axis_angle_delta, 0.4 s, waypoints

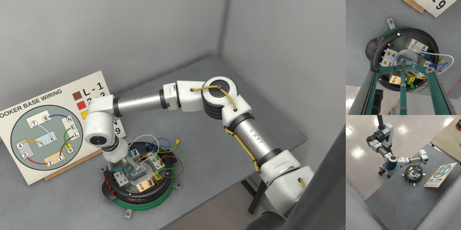R 538 19 106, -2 -27 -96, -7 -96 27, 4, tips 0 -8 200, 6 5 199, -8 4 200. Base. Camera -43 218 1127, 54 -34 -77, -52 -85 1

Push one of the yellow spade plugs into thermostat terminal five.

position: -0.1 -0.1 -0.1; rotation: 0.42 0.86 -0.27 0.2; gripper: 0.0; thumb: 0.0 0.0 0.0; index: -0.3 -0.1 -0.1; middle: 0.5 -0.5 -0.1
base: 0.0 0.0 0.0
